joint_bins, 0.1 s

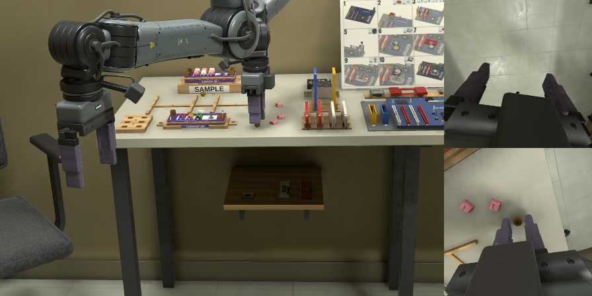R joints 4 34 -72 106 -42 -68 -67, 133 -100 27, -1 0 -100, -4 100 0, 26. L joints -1 2 70 101 5 -103 -75, 166 627 169, 0 0 -100, 0 -100 0, 94. Torso joints 583. Base. Camera -470 1595 616, 36 -87 -35, -93 -37 -5

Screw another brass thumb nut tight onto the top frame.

129 128 125 126 131 129 127 70 128 128 128 128 128 128 128 255 128 128 128 128
